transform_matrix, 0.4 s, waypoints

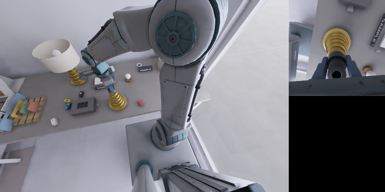R 361 258 192, 0 0 -100, 93 36 0, 41. Base. Head -12 59. Camera -10 136 656, 51 -11 -85, -21 -98 0
matrix: -0.359 0.934 0.001 0.361 0.934 0.359 -0.002 0.258 -0.002 0.000 -1.000 0.192; gripper: 0.041
base: 0.000 0.000 0.000
head: -0.216 1.024

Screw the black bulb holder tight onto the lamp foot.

matrix: -0.350 0.937 -0.001 0.361 0.937 0.350 -0.010 0.256 -0.009 -0.005 -1.000 0.189; gripper: 0.056
head: -0.218 1.021
